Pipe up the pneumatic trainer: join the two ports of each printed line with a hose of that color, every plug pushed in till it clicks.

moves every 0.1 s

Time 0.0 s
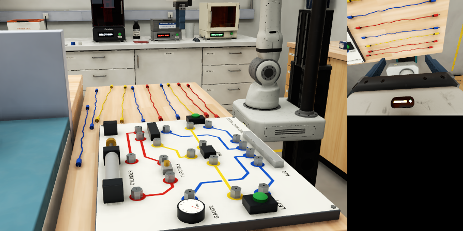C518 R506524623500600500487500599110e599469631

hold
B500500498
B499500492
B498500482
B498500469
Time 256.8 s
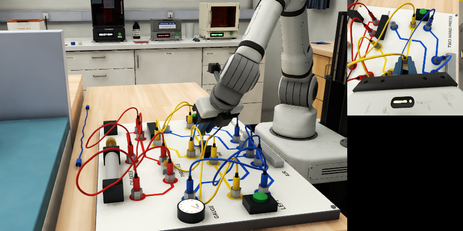C518 R520580472472577557590500544012e578484504

R500507500
R500506500
R500505500
hold
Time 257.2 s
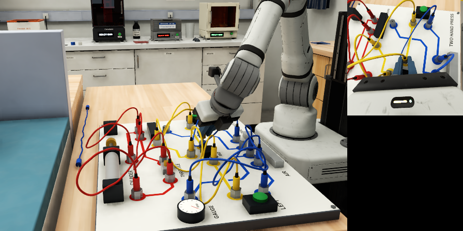C518 R520582472472577557590500544012e578484503

R500503500
R500503500500500500500
hold
hold
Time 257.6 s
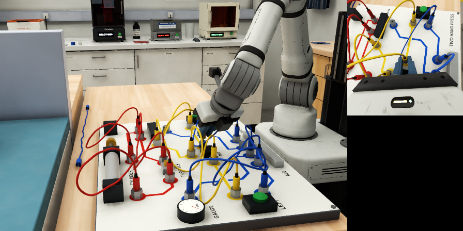C518 R520582472472577557590500544012e578484502

R499506501
R499509501
R499513501
R499515501
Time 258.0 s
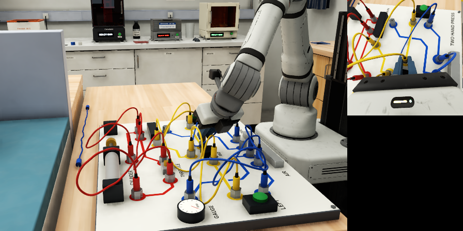C518 R520583472471577558590501544012e577485501

R499516501
R499516501
hold
hold
R499509501
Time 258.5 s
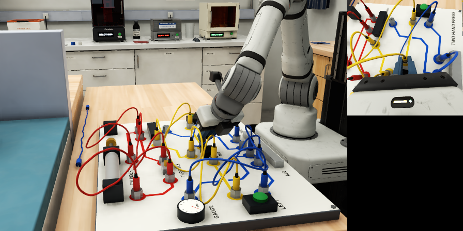C518 R520585472471576558590501544012e577486500

R499505501
R499502501
R499499501
R499498501
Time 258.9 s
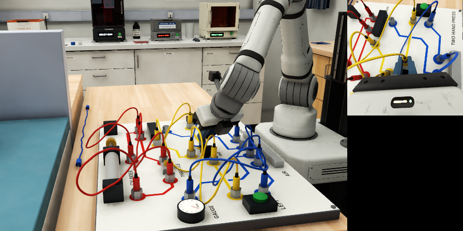C518 R520585472472577557590500544012e577485501

hold
hold
R499499500501500501510
hold
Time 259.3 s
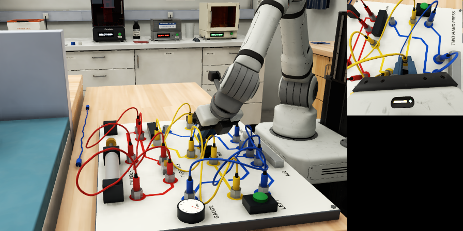C518 R520585472472577557590500544012e577485502

R499500500
R499499500
R501497497
R503493494499500500500
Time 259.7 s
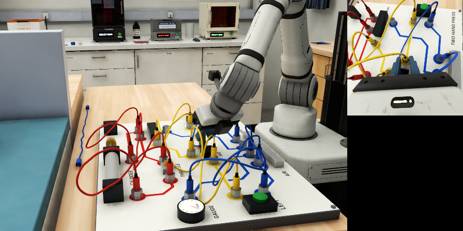C518 R520584471472577557590500544022e577485501

R506485489498500500500
R507475486497500501500
R506465485494501501500
R504458487491502501500
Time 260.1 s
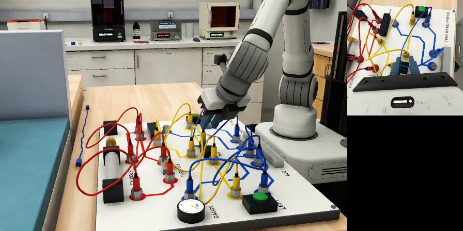C518 R522572465472581552590504543022e581482504

R500452491488502501500
R496449494486502501500
R489449496484503500500
R484451498484504499500
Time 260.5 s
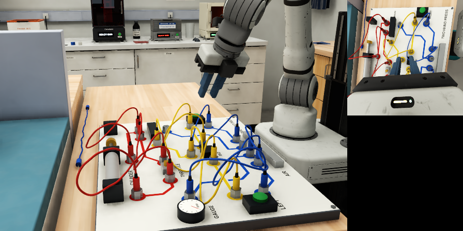C518 R520550463473590534592513537022e586476516

R476456499484505498500
R469461500484505498500
R461469502485506498500
R455477503487506497500
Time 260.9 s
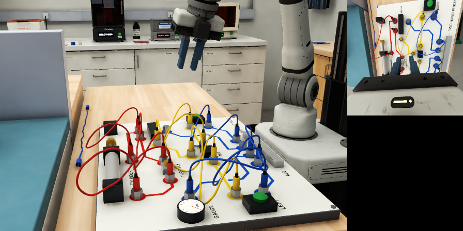C518 R506534463478596515595518526022e583475522

R450487503488505497500
R448494504489505497500
R447500505490505497500
R446505505490504497500
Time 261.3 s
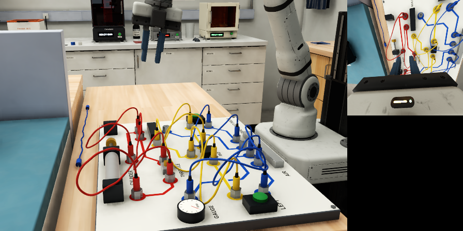C518 R486532465483599502597516517022e570480519

R446510504490502497500
R447512504490501498500
R448515504490501499500
R450518504490501499500
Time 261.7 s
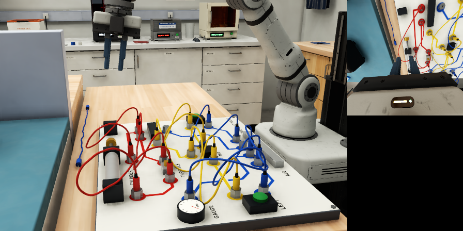C518 R460538467487598486598514512022e551491517

R452522504490499499500
R455527503490498499500
R461534502491498497500
R468539502491497496500
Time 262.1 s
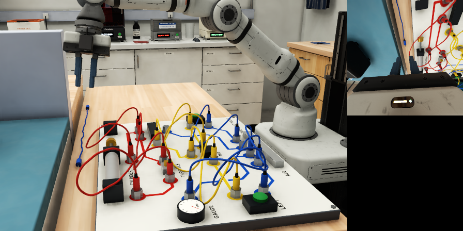C518 R442550468492596472598512513022e534507518

R476545501491497495500
R485547500492497494500
R492547497493496493500
R497544496494496494500
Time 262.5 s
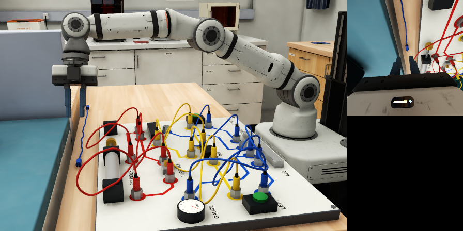C518 R436568468501593462598506517022e523521519

R500537496496498495500
R502528495498499497500
R501518496499499498500
R501510497
